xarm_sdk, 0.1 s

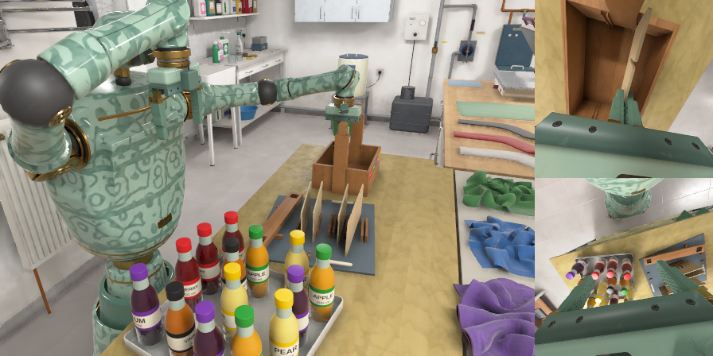R 333 -102 1207, 0 0 -100, 0 100 0, 110. L 522 515 998, 0 0 -100, -100 -3 0, 3. Base. Camera 826 -724 1440, -39 82 -42, 91 42 -2
right.set_servo_cartesian([332.6, -102.4, 1207.4, 180.0, -0.1, -180.0])
right.set_gripper_position(850)
left.set_servo_cartesian([521.5, 514.5, 998.4, -179.9, 0.0, -88.2])
left.set_gripper_position(26)
base.move(0.0, 0.0, 0.0)

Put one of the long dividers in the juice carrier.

right.set_servo_cartesian([332.7, -102.4, 1207.4, 180.0, -0.1, -180.0])
left.set_servo_cartesian([521.2, 514.4, 967.2, -179.8, 0.0, -88.3])
left.set_gripper_position(0)
